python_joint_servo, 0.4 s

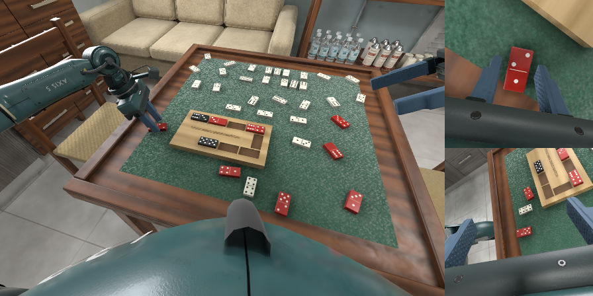R joints 38 62 -8 111 -55 87 -22, 390 -229 263, 6 85 -52, 92 -25 -29, 110. L joints 68 49 -71 81 -87 78 -53, 535 246 25, 5 -35 -93, -99 -16 1, 41. Torso joints 256. Base. Head 5 50. Camera 106 7 444, 64 6 -77, 9 -100 0
right.servo_j([0.663, 1.088, -0.141, 1.932, -0.968, 1.527, -0.387])
right.gripper.move(0.110)
left.servo_j([1.194, 0.858, -1.234, 1.418, -1.524, 1.360, -0.923])
left.gripper.move(0.041)
torso.move(0.256)
base.move(0.000, 0.000, 0.000)
head.move(0.087, 0.877)

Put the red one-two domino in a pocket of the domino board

left.servo_j([1.187, 0.856, -1.236, 1.414, -1.527, 1.351, -0.927])
head.move(0.084, 0.874)
